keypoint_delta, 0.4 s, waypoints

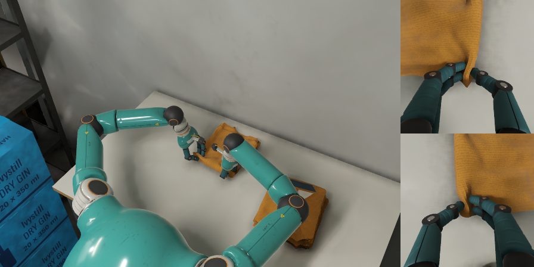R 45 1304 1136, -6 94 32, 57 -23 79, 11, tips 0 -14 146, 12 12 147, -12 17 147. L -70 1304 1222, 32 94 5, -58 24 -78, 10, tips 0 14 146, 12 -11 148, -12 -15 147. Camera 1327, -3 70 72, 100 5 0

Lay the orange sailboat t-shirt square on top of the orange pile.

R500502501509497511496501494t500503499i500491499m500493500 L500503500508496512497500496t500496498i500505498m500503499
